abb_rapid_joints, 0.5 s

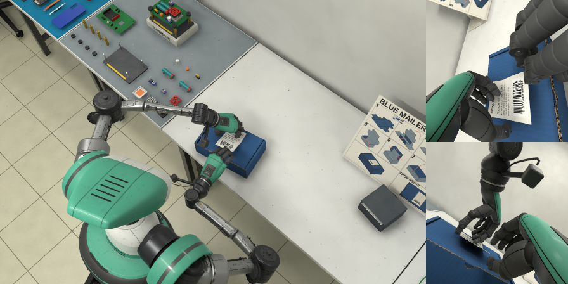R joints 57 29 -90 123 -37 -82 87, 465 49 122, 75 15 -65, 64 12 76, 20, tips 15 29 124, 21 64 126, 4 64 125, -12 65 121, -28 67 110. L joints 87 46 -86 103 63 -58 12, 555 110 96, 11 21 -97, -69 72 8, 51, tips 15 -14 124, 21 -81 125, 4 -79 125, -12 -80 122, -27 -82 109. Torso joints 234. Base. Camera -60 -575 1699, 30 38 -87, 70 -71 -7
T_ROB_R: MoveAbsJ [56.8,29.0,-90.2,122.8,-37.3,-82.1,87.3], vmax, fine, tool0;
T_ROB_R: g_MoveTo 20.1;
T_ROB_R: Set_thumb [14.9,29.2,124.1];
T_ROB_R: Set_index [21.5,64.3,125.8];
T_ROB_R: Set_middle [3.6,64.4,125.0];
T_ROB_R: Set_ring [-12.0,65.0,121.2];
T_ROB_R: Set_little [-27.5,66.6,109.5];
T_ROB_L: MoveAbsJ [87.3,46.0,-86.3,102.7,63.4,-58.1,11.5], vmax, fine, tool0;
T_ROB_L: g_MoveTo 50.7;
T_ROB_L: Set_thumb [15.3,-14.3,124.5];
T_ROB_L: Set_index [21.2,-80.7,125.4];
T_ROB_L: Set_middle [3.9,-79.4,125.2];
T_ROB_L: Set_ring [-12.2,-80.2,121.7];
T_ROB_L: Set_little [-27.4,-82.1,109.4];
Set_torso [234.0];
Set_base [0.0,0.0,0.0];

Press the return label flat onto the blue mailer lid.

T_ROB_R: MoveAbsJ [56.3,53.1,-93.6,132.0,-51.9,-73.0,101.5], vmax, fine, tool0;
T_ROB_R: g_MoveTo 20.3;
T_ROB_R: Set_thumb [14.7,29.4,124.1];
T_ROB_R: Set_index [21.4,64.2,125.8];
T_ROB_R: Set_middle [3.7,64.1,125.0];
T_ROB_R: Set_ring [-12.0,65.1,121.1];
T_ROB_R: Set_little [-27.5,66.3,109.5];
T_ROB_L: MoveAbsJ [87.1,45.4,-86.9,101.8,63.4,-58.6,11.2], vmax, fine, tool0;
T_ROB_L: g_MoveTo 53.8;
T_ROB_L: Set_thumb [15.4,-14.2,124.5];
T_ROB_L: Set_index [21.6,-86.9,125.6];
T_ROB_L: Set_middle [3.9,-79.4,125.3];
T_ROB_L: Set_ring [-12.2,-80.3,121.7];
T_ROB_L: Set_little [-27.5,-82.3,109.2];
